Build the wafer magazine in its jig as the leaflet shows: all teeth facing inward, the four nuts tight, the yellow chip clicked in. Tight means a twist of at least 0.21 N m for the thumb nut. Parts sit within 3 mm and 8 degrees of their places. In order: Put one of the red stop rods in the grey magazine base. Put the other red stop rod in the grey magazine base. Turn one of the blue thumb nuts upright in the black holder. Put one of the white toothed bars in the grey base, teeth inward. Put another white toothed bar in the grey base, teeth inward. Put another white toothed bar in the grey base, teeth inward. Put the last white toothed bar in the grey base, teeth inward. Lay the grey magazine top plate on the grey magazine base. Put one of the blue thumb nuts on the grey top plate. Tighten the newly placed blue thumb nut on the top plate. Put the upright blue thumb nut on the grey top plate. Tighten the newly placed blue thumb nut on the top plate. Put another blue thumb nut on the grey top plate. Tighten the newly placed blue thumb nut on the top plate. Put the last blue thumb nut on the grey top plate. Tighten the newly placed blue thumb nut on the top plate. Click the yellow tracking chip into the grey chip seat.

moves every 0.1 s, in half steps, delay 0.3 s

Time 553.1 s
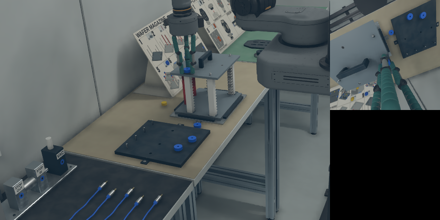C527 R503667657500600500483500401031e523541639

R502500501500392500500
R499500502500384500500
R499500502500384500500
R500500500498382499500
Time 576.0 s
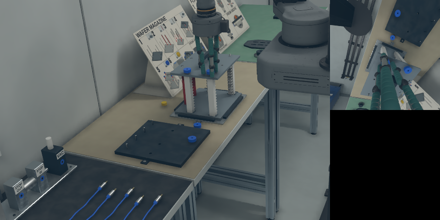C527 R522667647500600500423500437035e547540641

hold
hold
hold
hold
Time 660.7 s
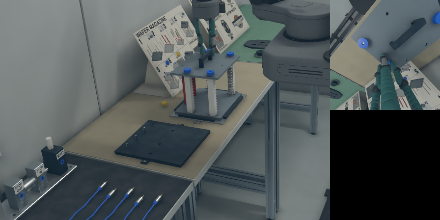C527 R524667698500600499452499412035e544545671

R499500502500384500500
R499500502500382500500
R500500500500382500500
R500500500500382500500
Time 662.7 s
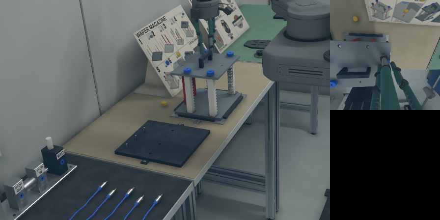C527 R524667699500600500460500592035e551547674

R500500500500384500500
R500500500500390500500
R500500500500430500500
hold
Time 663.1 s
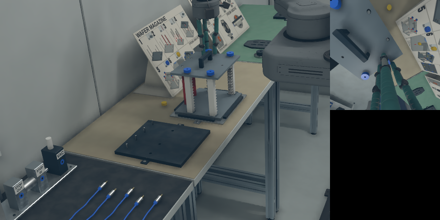C527 R524667698500600500404500527035e552547674

hold
hold
R500500500500500500483
hold
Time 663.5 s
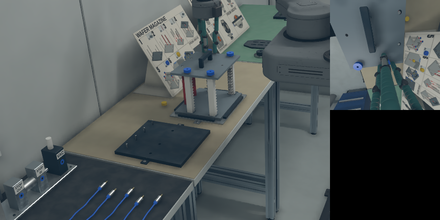C527 R524667698500600499401500485035e553548674

hold
hold
R501500498
hold
hold
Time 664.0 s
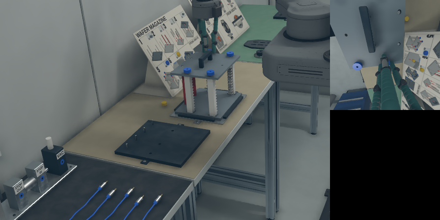C527 R524667699500600500401500485027e553548674

R501500498500500500490
R501500498500528500500
R501500498500574500500
R501500498500606500500
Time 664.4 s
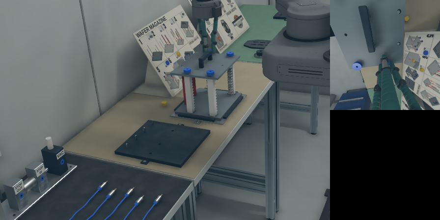C527 R524667699500600500401500485025e553548674

R501500498500618500500
R501500498500620500500e498500499
R499500497500618500500
R499500497500620500500
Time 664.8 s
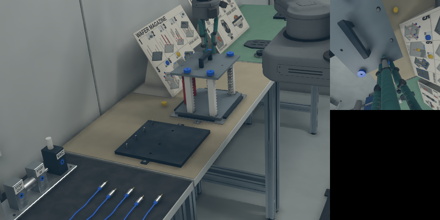C527 R524667699500600500405500531025e552547674

R499500497500620500500
R499500497499618502500
R499500497499618502500
R499500497499618502500
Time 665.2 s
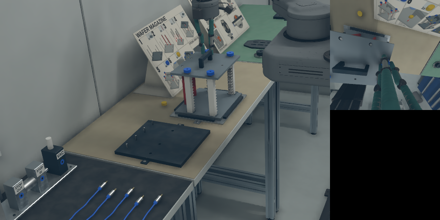C527 R524667699500600500465500594025e551547674

R498500499499618502500
R498500499499618502500
R500500500499618502500
R500500500500620500500
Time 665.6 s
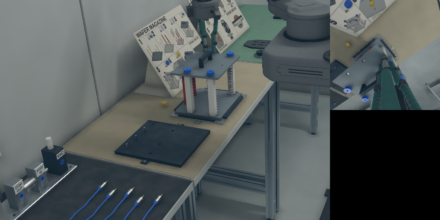C527 R524667699500600500551500586025e550546674

R500500500500618500500
R500500500500616500500
R500500500500618500500
R500500500500618500500
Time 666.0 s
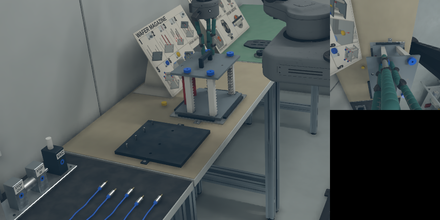C527 R524667699500600500599500513025e548546673

R501500498500618500500e500498500
R503500499500616500500
R503500499500620500500
R503500499500620500500
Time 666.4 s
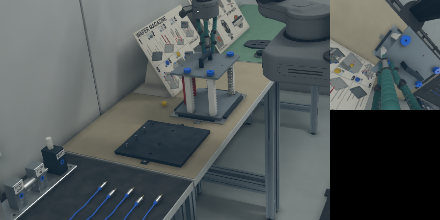C527 R524667699500600500573500431025e546545673

R501500498500618500500
R501500498500592500510
R501500498500544500500
hold
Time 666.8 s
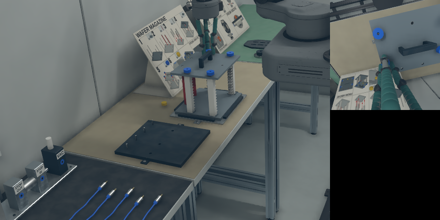C527 R524667699500600500493500400025e545545672

hold
R500500500500500500500
hold
R500500500500474500500
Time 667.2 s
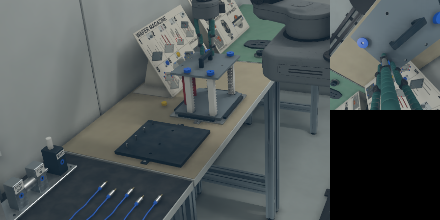C527 R524667699500600500452500412035e544545672

R500500500500426500500
R500500500500392500500
R500500500500382500500
R500500500500382500500
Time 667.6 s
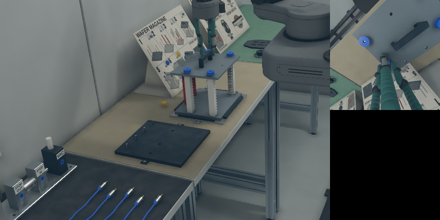C527 R524667698500600500466500406035e544545672

R500500500500382500500
R500500500499382502500
R500500500499382502500
R501500503500382500500
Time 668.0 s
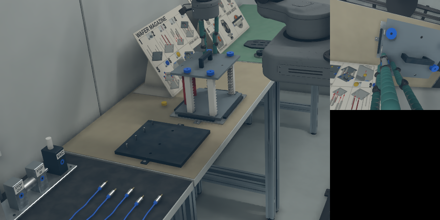C527 R524667698501600500551500414035e545545672

R499500502500384500500
R498500499500380500500
R500500500500382500500
R502500501500382500500
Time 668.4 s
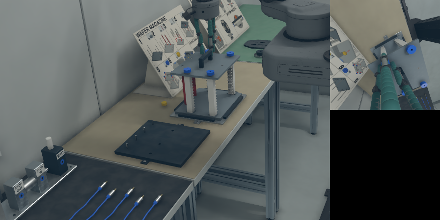C527 R524667699500600500599500486035e547545673

R500500500500382500500
R500500500498382499500
R500500500498384499500e515508502
R500500500500382500500
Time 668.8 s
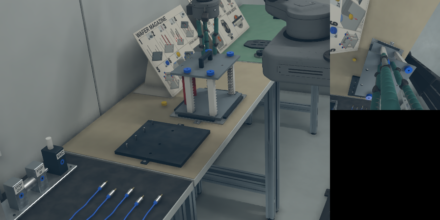C527 R524667699500600500573500569035e548546674

R502500501499382502500
R500500500500382500500
R498500499500382500500
R498500499500382500500
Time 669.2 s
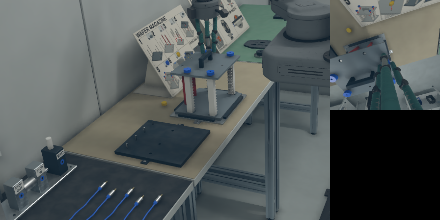C527 R524667699500600500492500600035e551547674

R500500500500382500500
R500500500500384500500
R502500501500384500500
R500500500500408500500
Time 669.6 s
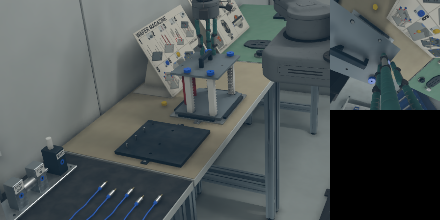C527 R524667698500600500417500556035e552548674

R500500500500456500500
hold
hold
R500500500500500500483
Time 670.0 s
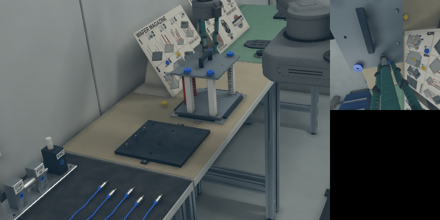C527 R524667699500600500401500486035e553548674

hold
hold
hold
hold
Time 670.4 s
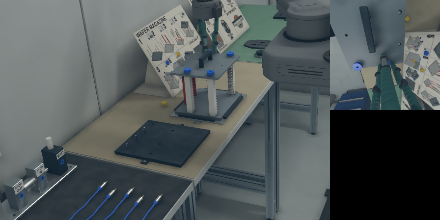C527 R524667698500600499401500484031e553548674

hold
hold
R499500497500500500490
R499500497500508500500
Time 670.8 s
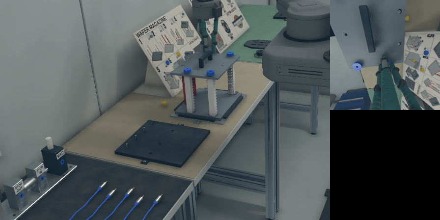C527 R524667699500600500401500485025e553548674

R499500497500550500500
R499500497500596500500
R498500499500616500500
R498500499500618500500
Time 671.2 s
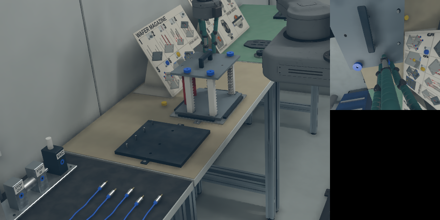C527 R524667699500600500400500491025e553548674

R498500499500620500500
R498500499500620500500
R498500499500620500500
R498500499499618502500
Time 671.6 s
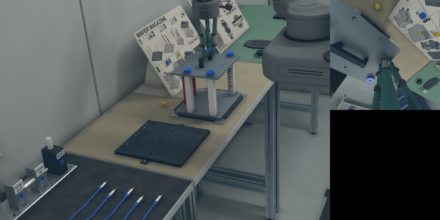C527 R524667699500600500428500569025e552547674

R500500500499618502500
R500500500499618502500
R500500500499616502500e503500502
R500500500499618502500
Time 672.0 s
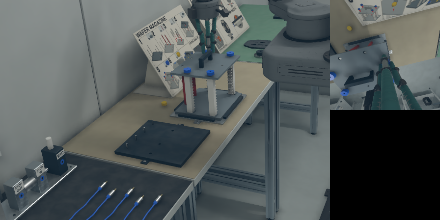C527 R524667699500600500510500600025e550547674

R500500500499620502500
R500500500500620500500
R501500498500618500500
R501500498500618500500
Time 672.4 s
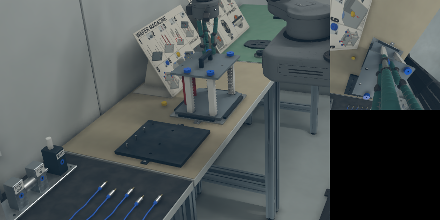C527 R524667699500600500583500556025e549546674

R501500498500620500500
R501500498500618500500
R501500498500618500500
R501500498500618500500
